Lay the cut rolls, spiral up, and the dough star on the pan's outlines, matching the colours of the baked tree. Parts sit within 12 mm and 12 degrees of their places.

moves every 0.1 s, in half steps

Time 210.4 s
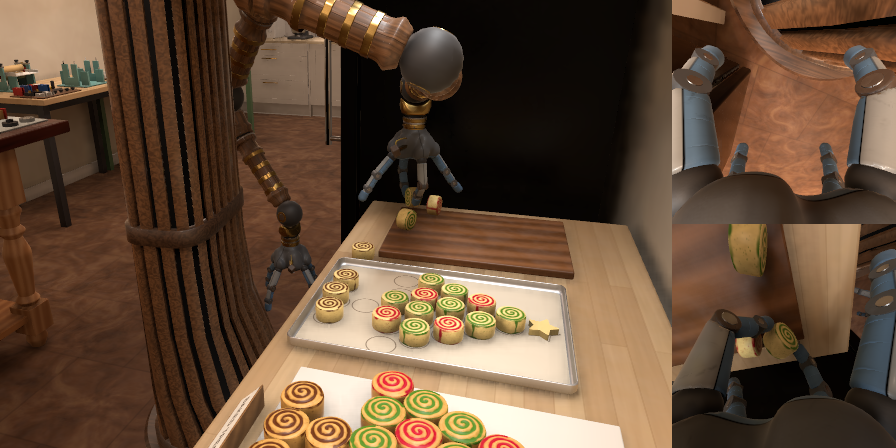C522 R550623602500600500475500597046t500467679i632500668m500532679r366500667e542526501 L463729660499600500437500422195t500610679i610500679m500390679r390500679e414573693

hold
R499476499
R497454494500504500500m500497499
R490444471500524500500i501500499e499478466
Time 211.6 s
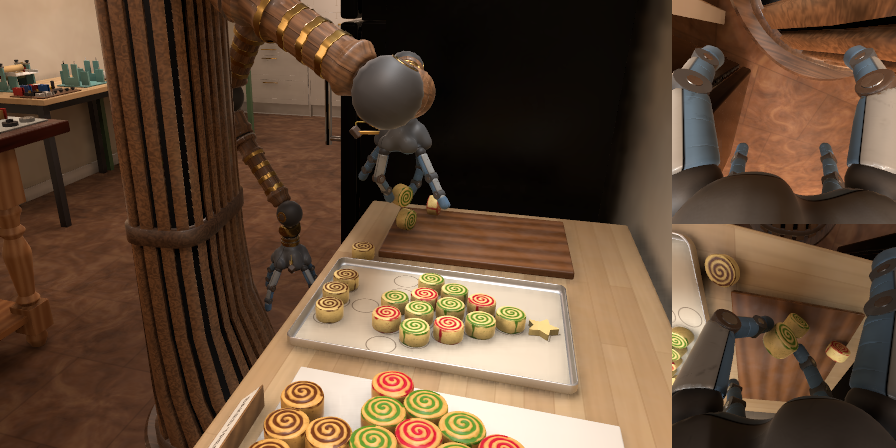C522 R538609565500600500582500557046t500467679i634500667m500532679r364500666e521534465 L463729660499600500437500422195t500610679i610500679m500390679r390500679e414573693

R472500415500582500500i501500499e415536432
R471502413497582500500e407536435
R472510415497578500500e404536444
R481546431499554501500e414532459
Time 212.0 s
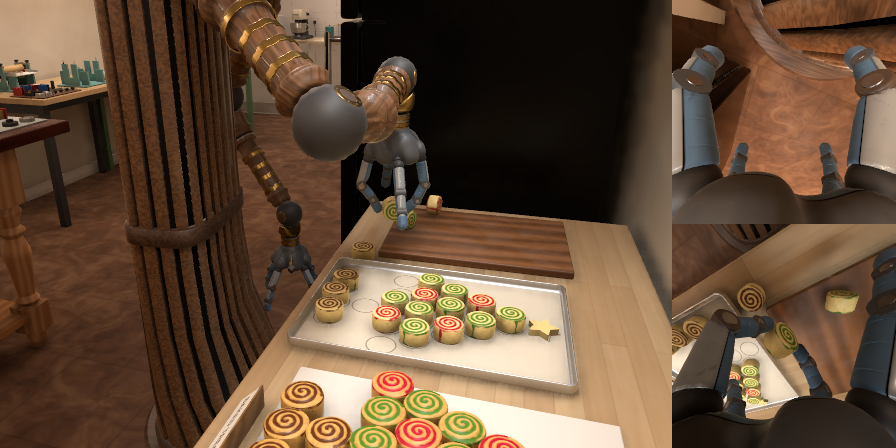C522 R533612547501600500600499500046t500467679i635500666m500532679r364500666e499543450 L463729660499600500437500422195t500610679i610500679m500390679r390500679e414573693

R487582444499526501500e431524471
R492576446499510501500e446506470
R493550442
R495532443
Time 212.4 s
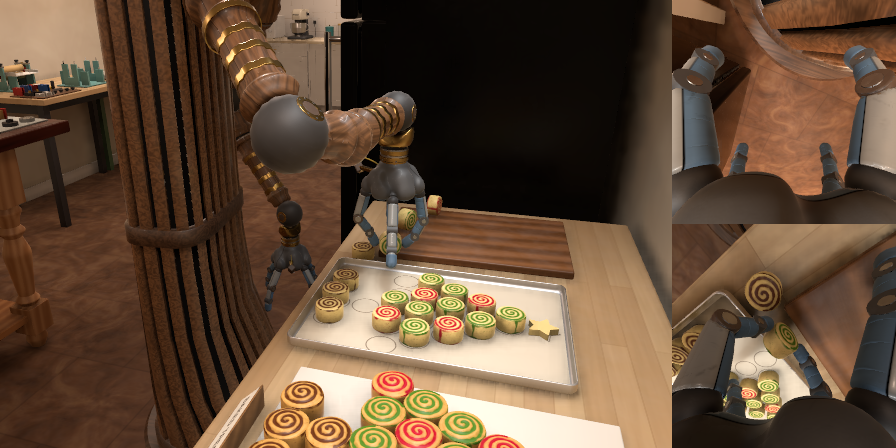C522 R531626534499600500600501493046t500467679i635500666m500532679r364500666e485545443 L463729660499600500437500422195t500610679i610500679m500390679r390500679e414573693

R494524446
R495508443
R493490439499496499500
R495476435497482500500
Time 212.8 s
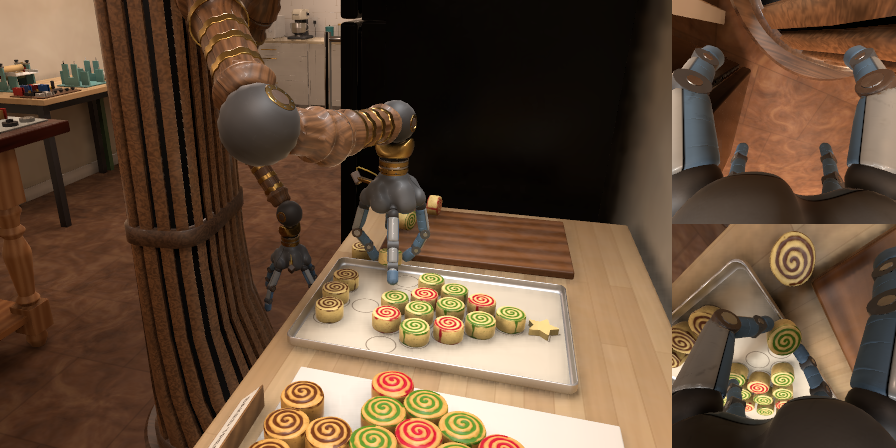C522 R530627521500600500600500496046t500467679i635500666m500532679r364500666e476540436 L463729660499600500437500422195t500610679i610500679m500390679r390500679e414573693

R495470432494464500500e492424456
R498476435493442498500e508410461
R499488442490428498500e519410470
R497498449490426498500e517418477
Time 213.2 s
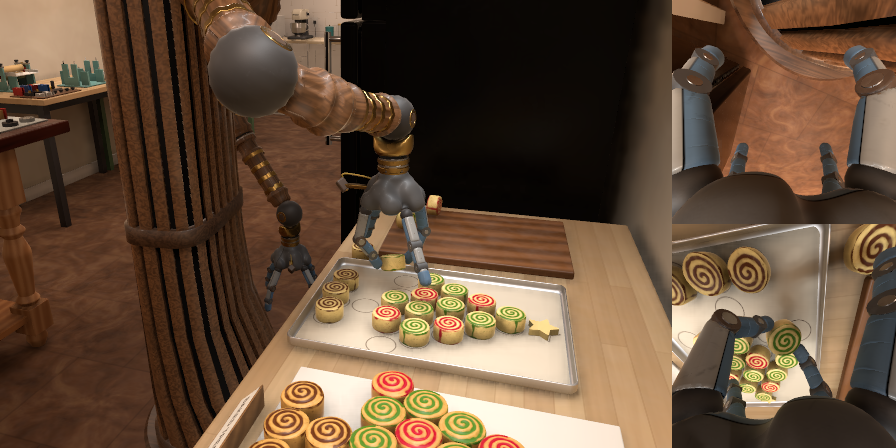C522 R530624505504600494588500548046t500467679i635500666m500532679r364500666e477517426 L463729660499600500437500422195t500610679i610500679m500390679r390500679e414573693

R498504453492430497500e510428481
R499518469495452497500
R498532483499474499500
R503534489
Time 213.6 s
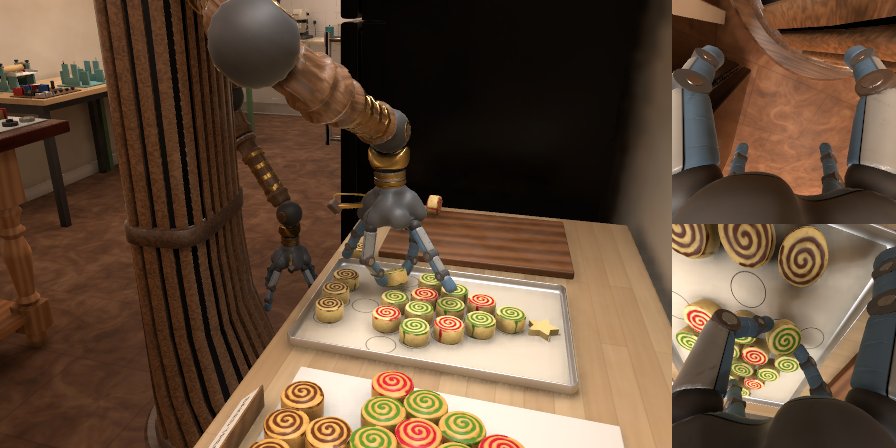C522 R530629499507600493573500569046t500467679i635500666m500532679r364500666e478512425 L463729660499600500437500422195t500610679i610500679m500390679r390500679e414573693

R509528489500498500500
R509518492
R506508495
R503502497
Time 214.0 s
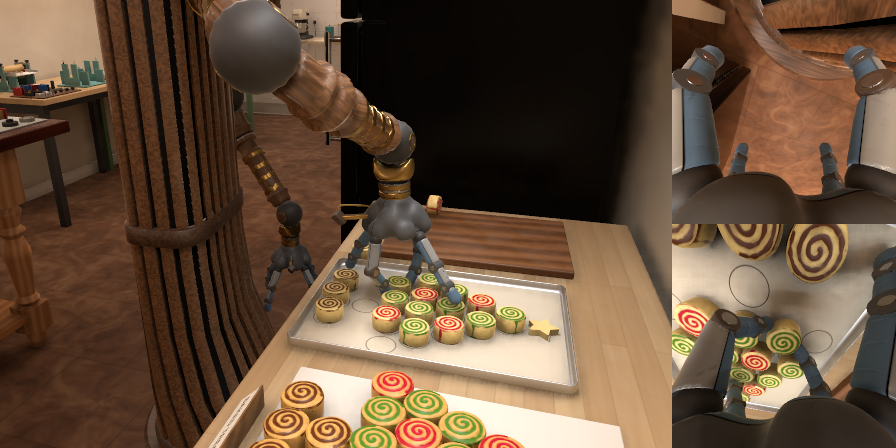C522 R532633497507600493573500569046t500467679i635500666m500532679r364500666e478514425 L463729660499600500437500422195t500610679i610500679m500390679r390500679e414573693

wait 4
R498500504
hold
hold
hold
R499498501t500501500m500499500r498500498
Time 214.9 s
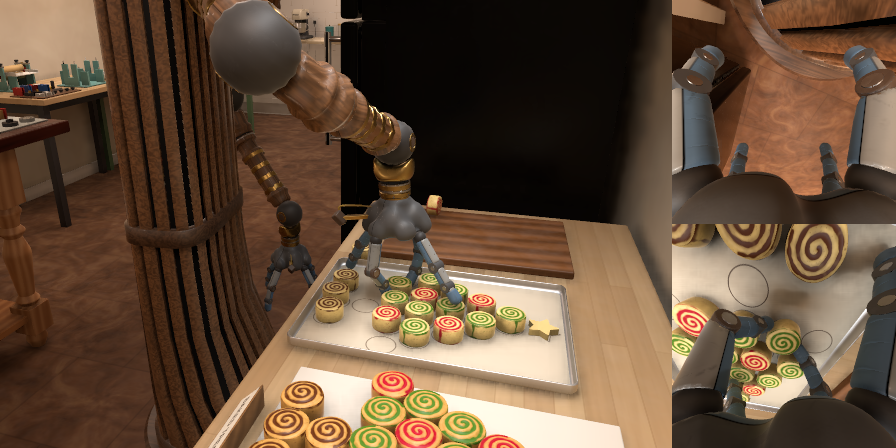C522 R532633498507600493573500569046t500467679i635500666m500532679r364500666e478515425 L463729660499600500437500422195t500610679i610500679m500390679r390500679e414573693

R499496501t500499500m500499500r499500500
Rm500501500
R499494501t500498500m500502500r499500499
R500478503t500498500m500503500
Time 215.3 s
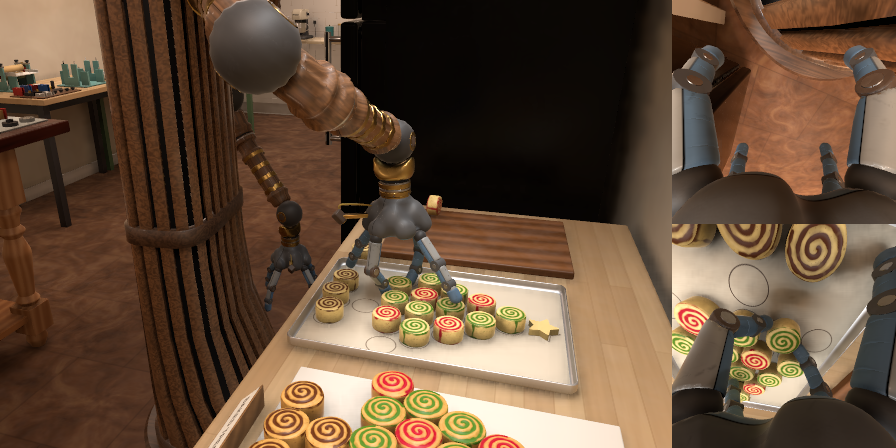C522 R532632498507600493573500569050t500465679i635500666m500534679r364500666e478514425 L463729660499600500437500422195t500610679i610500679m500390679r390500679e414573693

R500460506r502500502
R506440524500498500500
R514428549500494500500i505500496m500502500r496500497e545464508
R526440576501492501500i508500494r492500494
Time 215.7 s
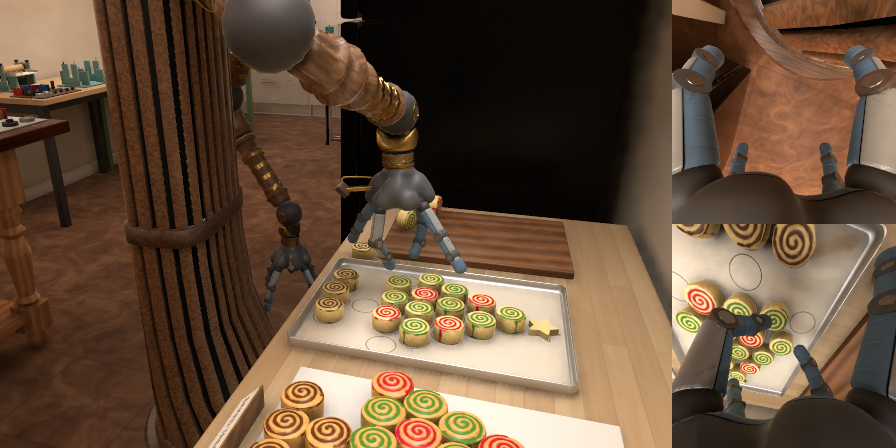C522 R535618505507600493571499571053t500463679i637500665m500536679r363500665e482508425 L463729660499600500437500422195t500610679i610500679m500390679r390500679e414573693

R533462600501490504500i508500493r493500494
R535482611500488503500i506500495r495500495
R536494612501488501500r495500496e597530569
R536498612504488502500i503500498e591528574
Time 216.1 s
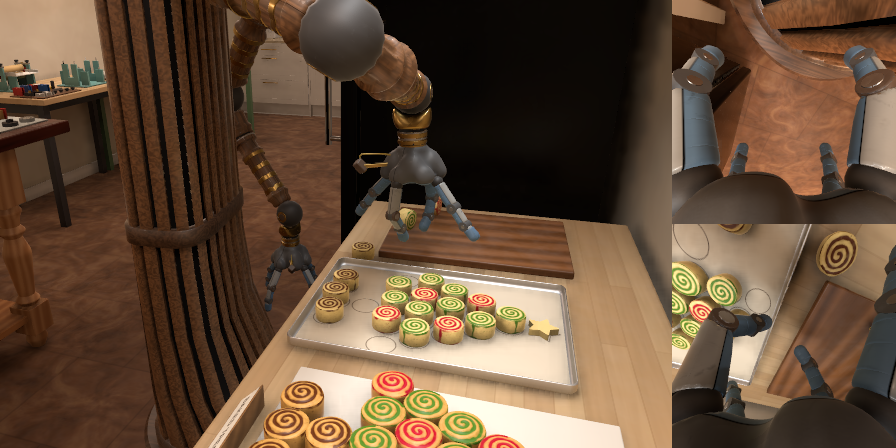C522 R543615529505600495564501577054t500463679i645500658m500537679r360500663e503512438 L463729660499600500437500422195t500610679i610500679m500390679r390500679e414573693

R534500612504488502500r495500496e586524578
R534500609501488501500r495500496
R535498611501488501500
R537498610504488502500
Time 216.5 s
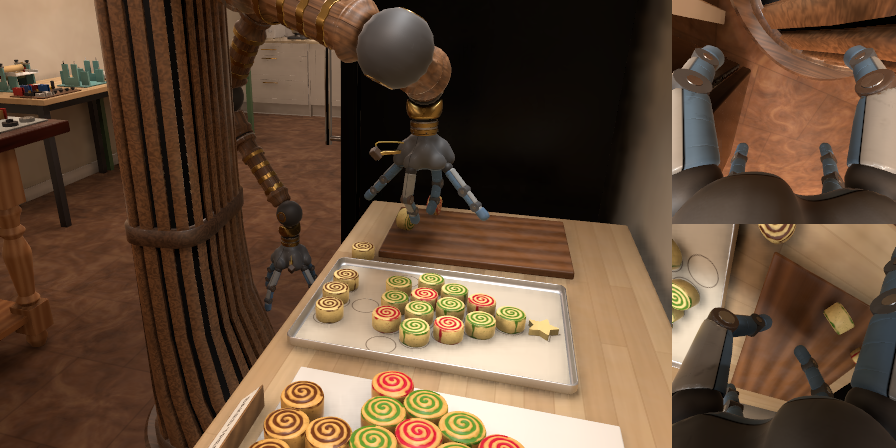C522 R552615554503600497557501582054t500463679i646500657m500537679r356500659e522518457 L463729660499600500437500422195t500610679i610500679m500390679r390500679e414573693

R537500610504488502500r498500498e562514590
R535498608503488500500e560508597
R535498608503488500500e553510598
R531498601503488500500r497500497e543510590
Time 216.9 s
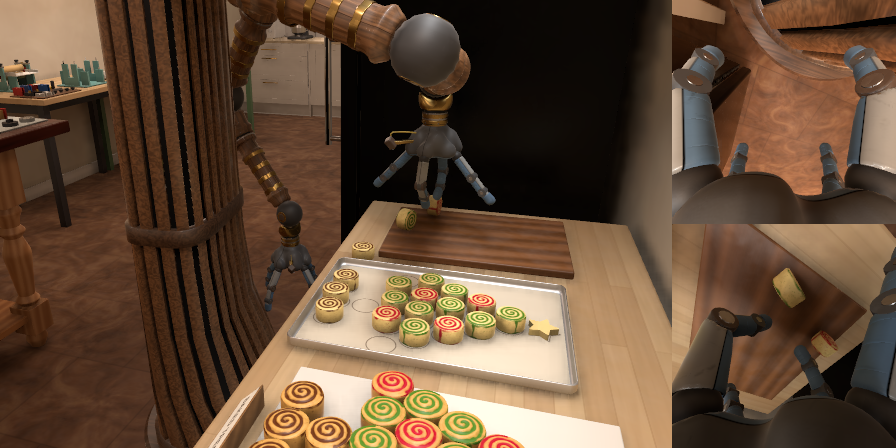C522 R560615579501600498549501587054t500463679i646500658m500537679r356500660e536520479 L463729660499600500437500422195t500610679i610500679m500390679r390500679e414573693

R528498591503490500500e535506584
R524498575503492500500e525504569
R520498558503494500500e518502556
R513498542503494500500
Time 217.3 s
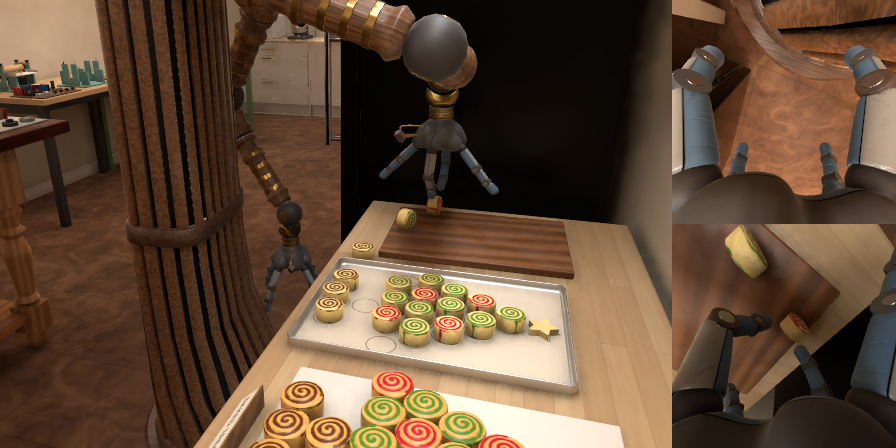C522 R566615596500600499543501590054t500463679i646500658m500537679r356500660e543521497 L463729660499600500437500422195t500610679i610500679m500390679r390500679e414573693

R510498529
R505498517501498499500
R501498510
hold
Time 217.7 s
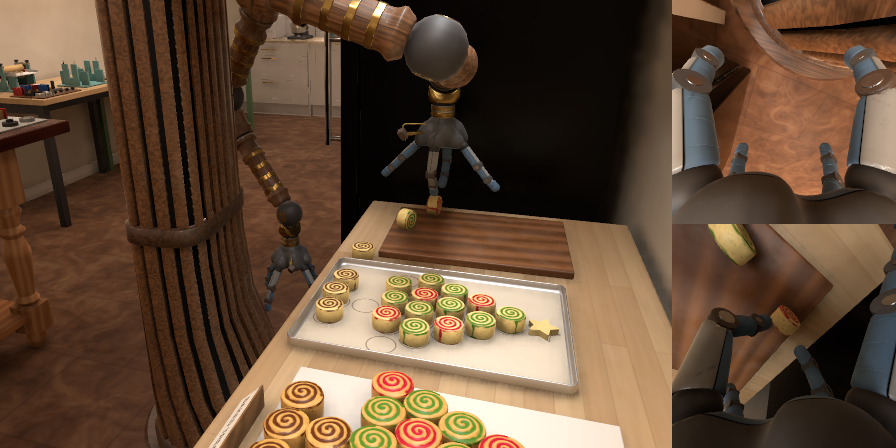C522 R567615599500600499542500591054t500463679i646500658m500537679r356500660e543521500 L463729660499600500437500422195t500610679i610500679m500390679r390500679e414573693

R499500501
R499500499
hold
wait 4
R496498496
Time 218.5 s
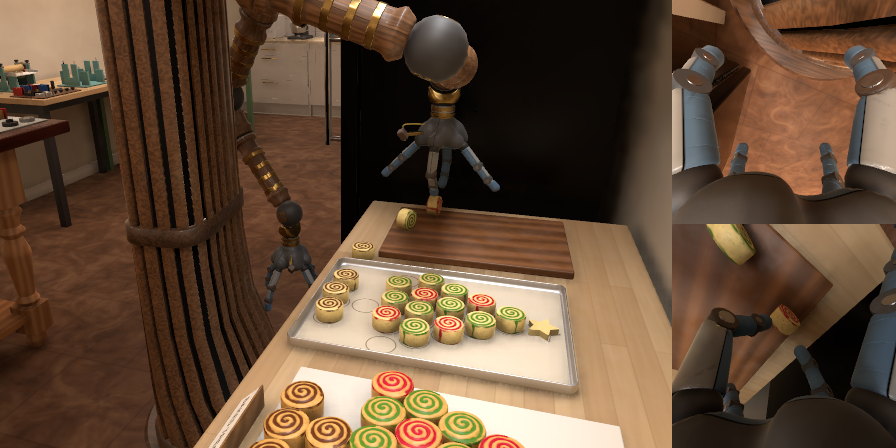C522 R567615599500600500542500591054t500463679i646500658m500537679r356500660e543522500 L463729660499600500437500422195t500610679i610500679m500390679r390500679e414573693

hold
hold
hold
R497512497t500498500m500502500
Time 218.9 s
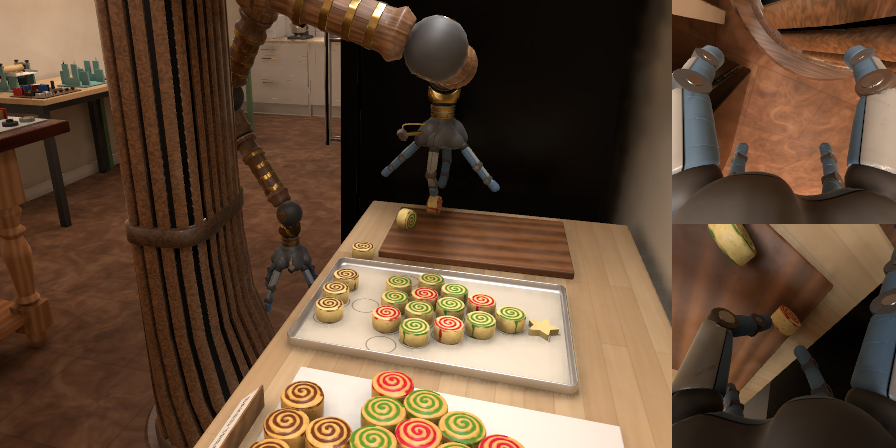C522 R567615598500600500542500591054t500463679i646500658m500537679r356500660e543522500 L463729660499600500437500422195t500610679i610500679m500390679r390500679e414573693

R497528497500498500500
R497538497
R497542497e495518507
R497536500e495514507
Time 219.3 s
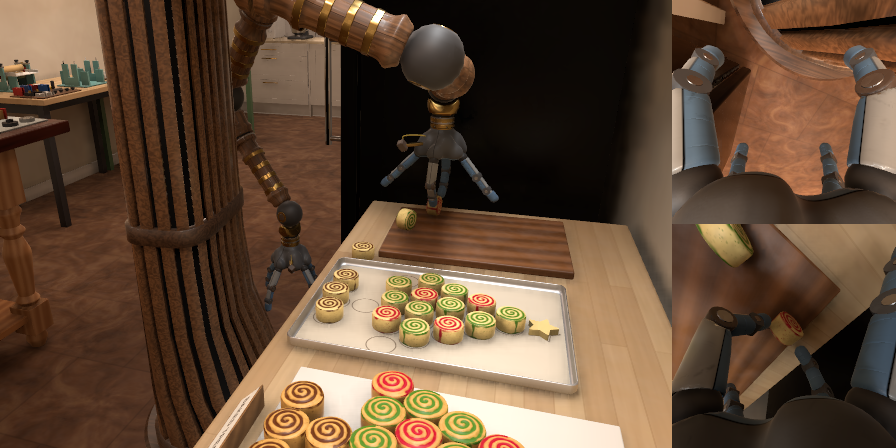C522 R567623598500600500542500591058t500461679i646500658m500539679r356500660e542526501 L463729660499600500437500422195t500610679i610500679m500390679r390500679e414573693

R497524500e497512505
R497514497e497508503
R497506497e497504497
R499500499
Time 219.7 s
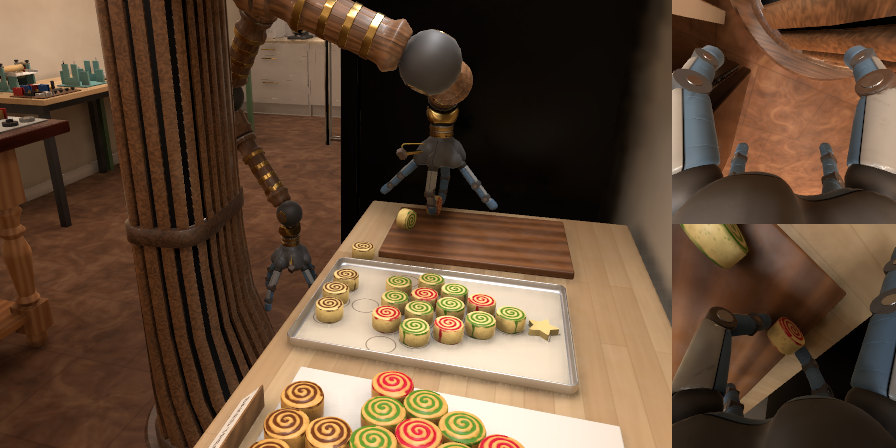C522 R567627598500600500542500591058t500461679i646500658m500539679r356500660e542527502 L463729660499600500437500422195t500610679i610500679m500390679r390500679e414573693

hold
R499498499
hold
Rt500503500m500496500r498500498
Rt500505500m500494500
Rt500505500
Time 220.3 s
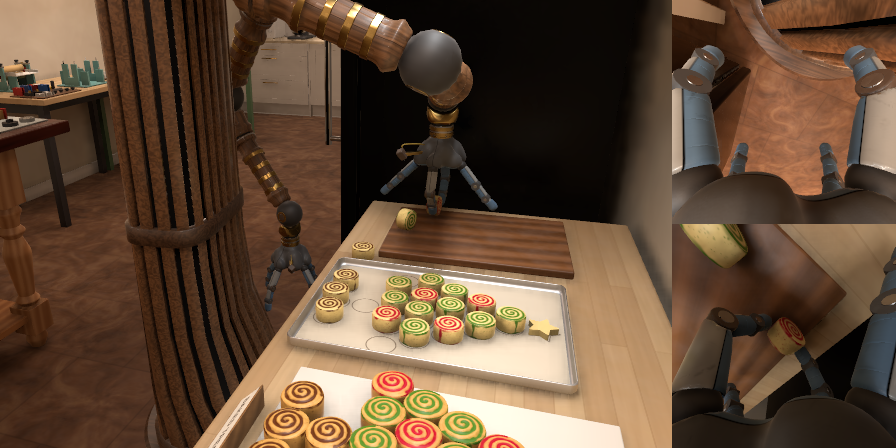C522 R567627598500600500542500591053t500464679i646500658m500536679r357500660e542528502 L463729660499600500437500422195t500610679i610500679m500390679r390500679e414573693

Rt500505500m500494500r497500497
Rt500501499m500497499
Rt500503498i498500502m500494497r499500499
Ri495500504r501500501
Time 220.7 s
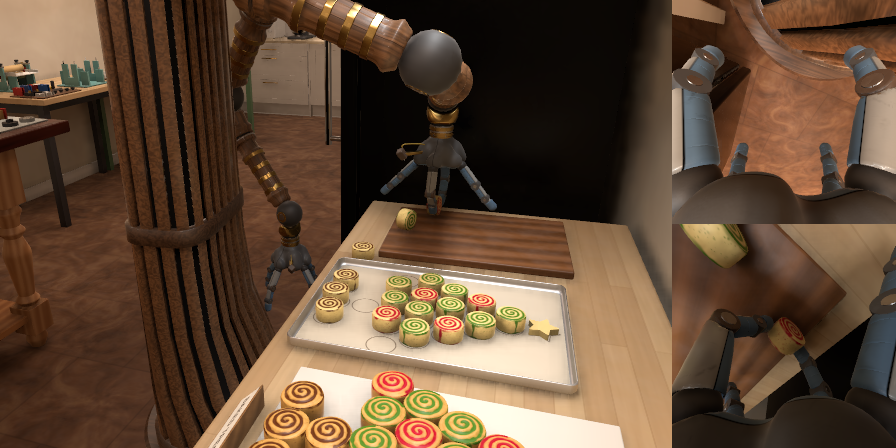C522 R567627598500600500542500591048t500466679i645500658m500533679r358500662e542528502 L463729660499600500437500422195t500610679i610500679m500390679r390500679e414573693

R499492499t500505499i494500505m500494498r502500502
R497482500i495500504r502500501
R496476498i494500505r502500501
R497476497i494500505r501500501
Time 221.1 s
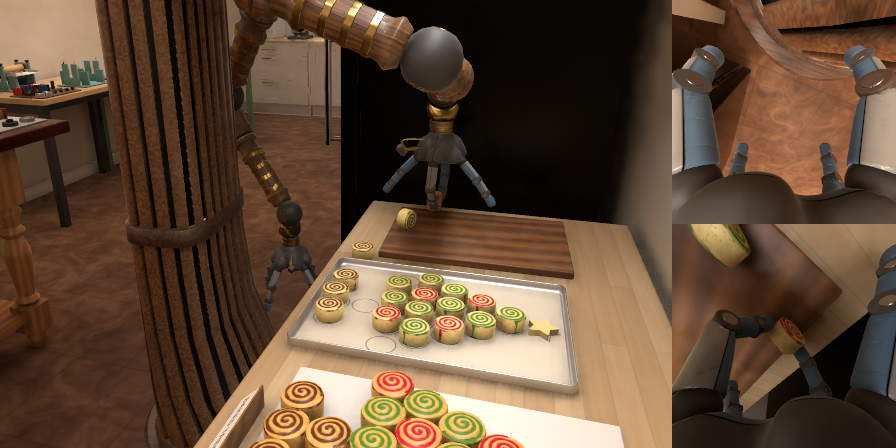C522 R567624598500600500542500591046t500467679i638500664m500532679r362500664e542526501 L463729660499600500437500422195t500610679i610500679m500390679r390500679e414573693

R499484499r505500504
Ri499500501
Ri502500499r502500501
Rr500500499
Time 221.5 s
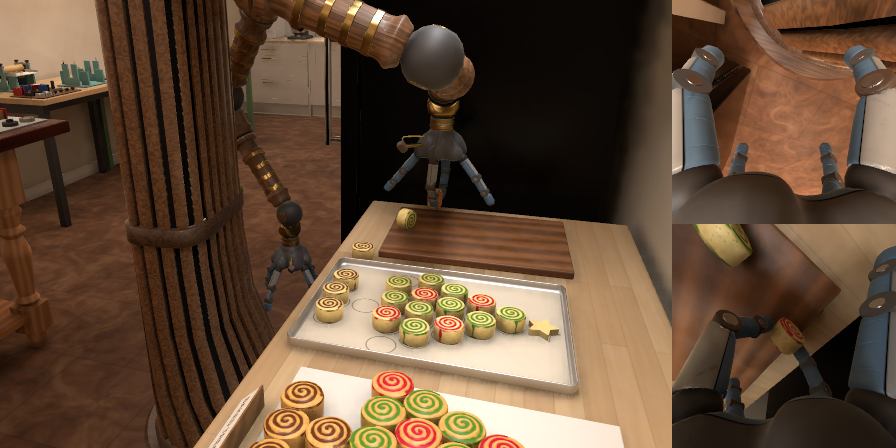C522 R567623598500600500542500591045t500467679i636500666m500532679r365500667e542526501 L463729660499600500437500422195t500610679i610500679m500390679r390500679e414573693

R496498496500498500500r500500499
R494490484500490500500i502500498r503500502
R492482470500476500500r502500502
R483484442501452501500t500503499i503500497m500496499r501500501e496468447
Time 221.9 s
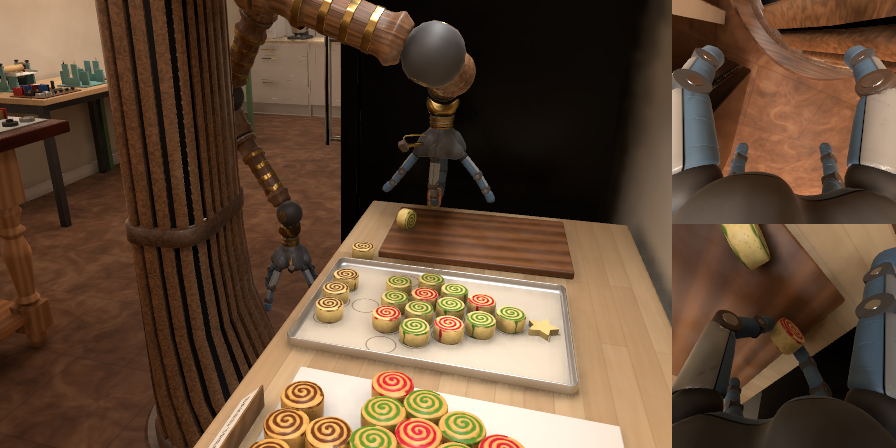C522 R565620591500600500522500598045t500467679i634500668m500532679r367500668e542522494 L463729660499600500437499422195t500610679i610500679m500390679r390500679e414573693

R479492417501432501500e490458426
R477496402500420500500i506500496r499500499e485456420
R474496399500418500500m500496498e480454421
R476496401500418500500t500502499r498500499e477450424
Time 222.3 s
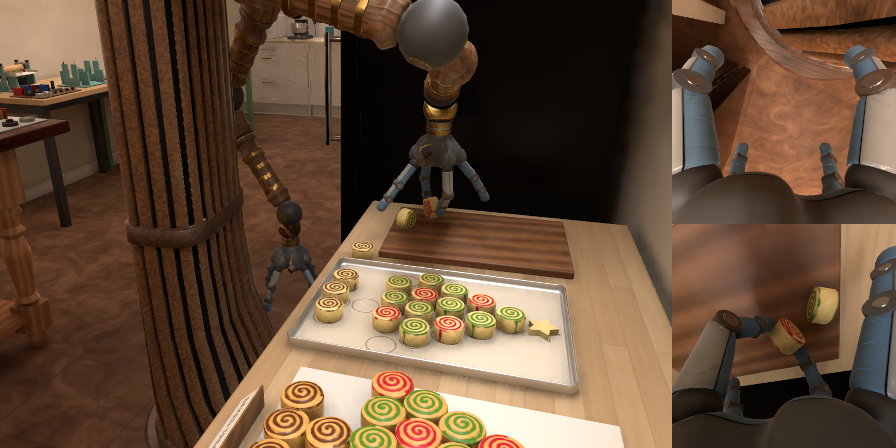C522 R560620570501600501460500592045t500467679i638500664m500532679r366500667e537511475 L463729660499600500437500422195t500610679i610500679m500390679r390500679e414573693

R476498401499416501500e474450426
R473502398499416501500i499500500e471448429
R469504394499422501500e466446429
R461512390499442501500i497500502m500497499e456458427
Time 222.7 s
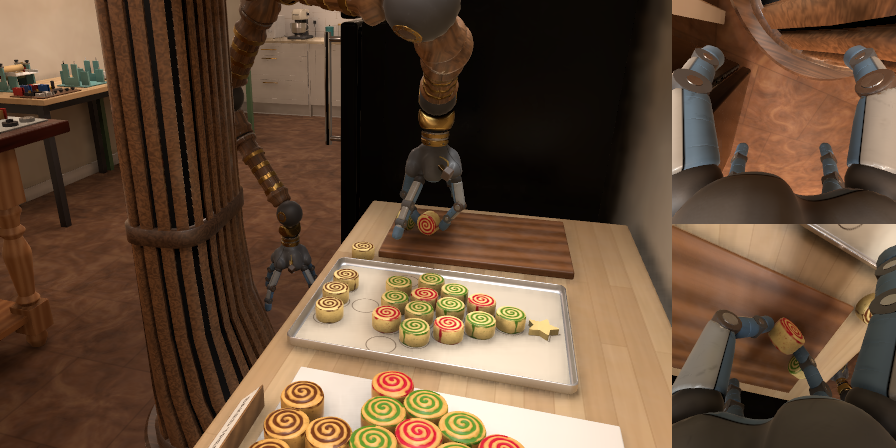C522 R554621549500600500419500559046t500467679i637500665m500532679r365500666e531502463 L463729660499600500437500422195t500610679i610500679m500390679r390500679e414573693

R452524393499464501500e447476426
R453528408e450490438
R459526427e455498449
R464522441499500501500e461500460
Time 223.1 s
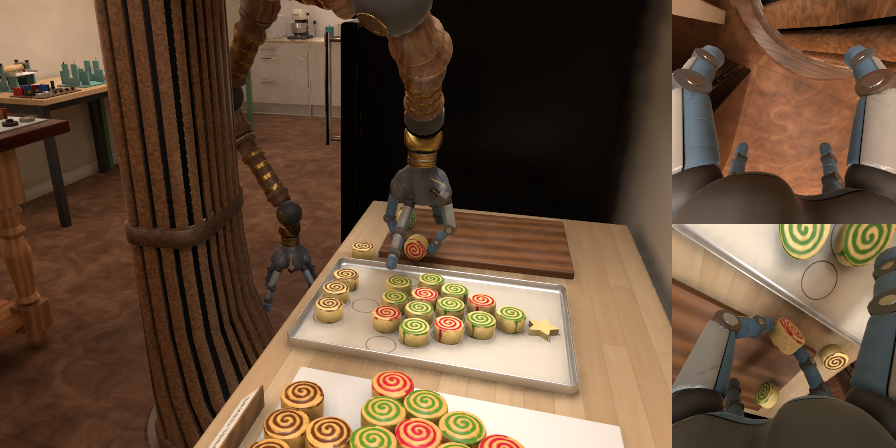C522 R544627530500600500413500549046t500467679i636500666m500532679r365500666e520499449 L463729660499600500437500422195t500610679i610500679m500390679r390500679e414573693

R469518450e465498464
R472504450e466486466
R472490450500498500500e466476468
R473478452500484500500
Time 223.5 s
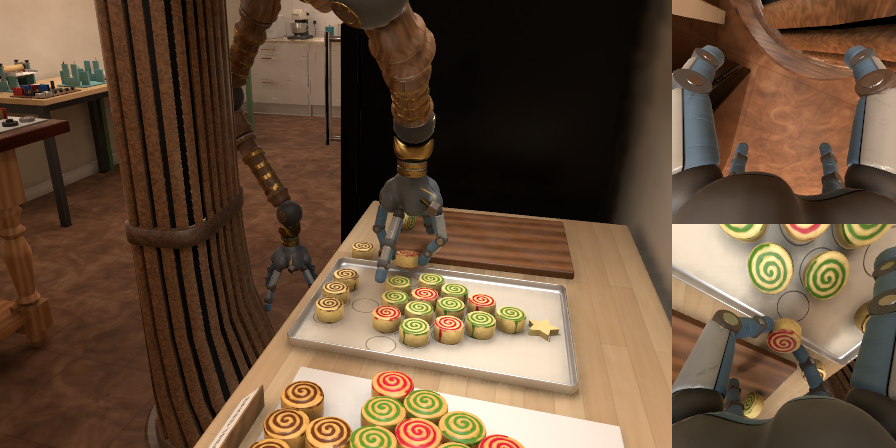C522 R538626518500600500410500544046t500467679i636500666m500532679r365500666e510494439 L463729660499600500437500422195t500610679i610500679m500390679r390500679e414573693

R477470459499468501500
R487476477494448503500e497466494
R499490493493430501500e511490509
R503500500493428501500e511506509
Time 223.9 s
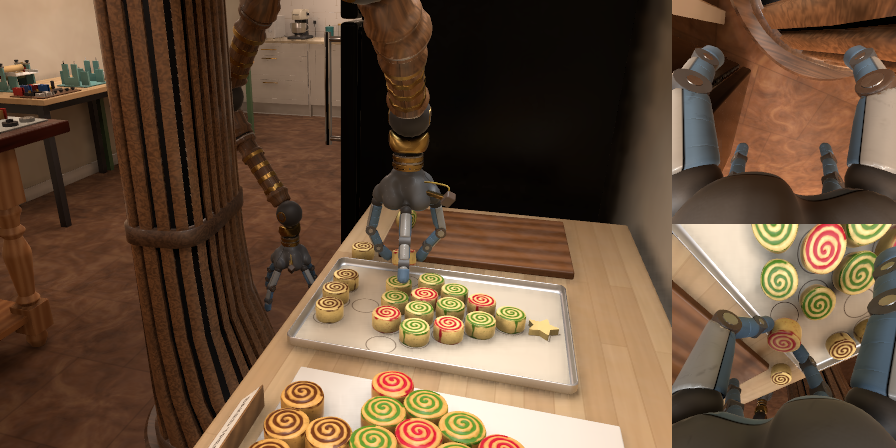C522 R537624514500600497400500504046t500467679i636500666m500532679r365500666e510489439 L463729660499600500437500422195t500610679i610500679m500390679r390500679e414573693

R503506500496436501500e511504509
R500522500497460500500
R499534499497482500500e500538503
R500534494e478556487
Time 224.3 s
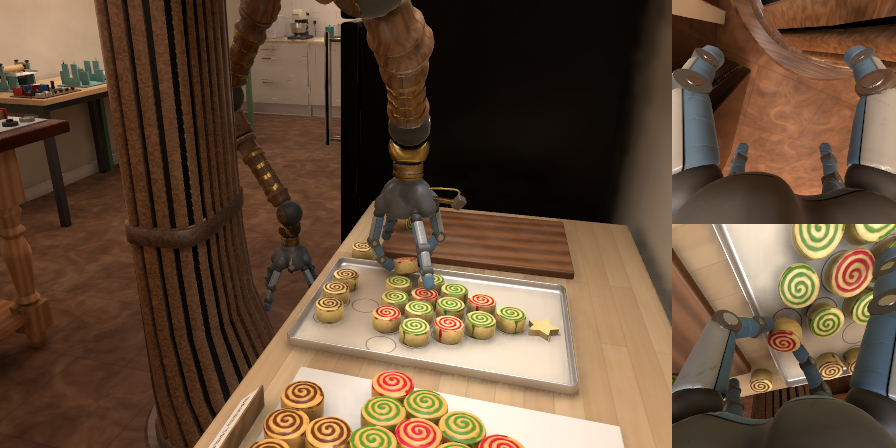C522 R537629514500600494403499478046t500467679i636500666m500532679r365500666e512493440 L463729660499600500437500422195t500610679i610500679m500390679r390500679e414573693

R501526486500498500500e475538484
R501516486
R502508490
hold
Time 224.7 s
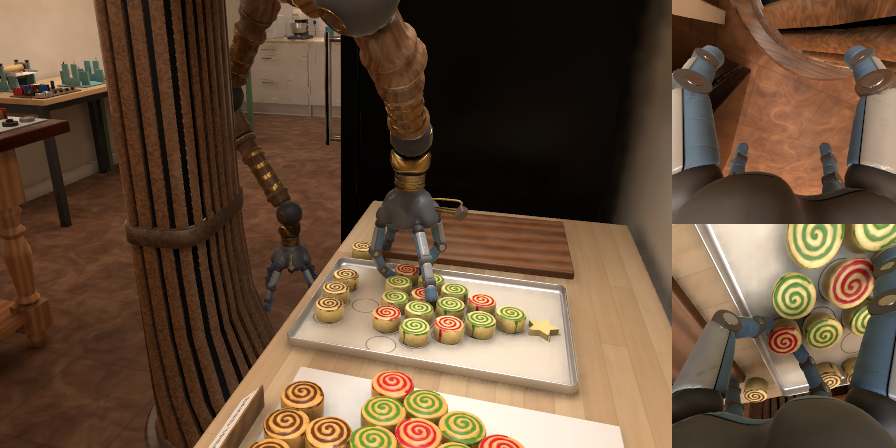C522 R538633511500600495403499477046t500467679i636500666m500532679r365500666e508498438 L463729660499600500437500422195t500610679i610500679m500390679r390500679e414573693

R499500501
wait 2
Rt500501499m500498499
R499498501t500501500m499500500
Rt500499500m500501500
